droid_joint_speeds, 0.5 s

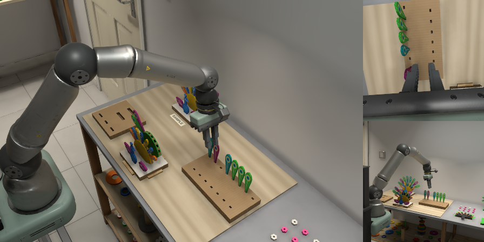R joints 36 30 22 89 -27 62 -94, 557 -243 177, -1 -22 -98, -100 1 0, 18. Torso joints 463. Camera 12 -855 971, 43 62 -65, 82 -58 0

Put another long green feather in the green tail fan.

[0.24, 0.57, 0.05, -0.93, 0.24, 0.44, -0.57, 0.84, 0.000]
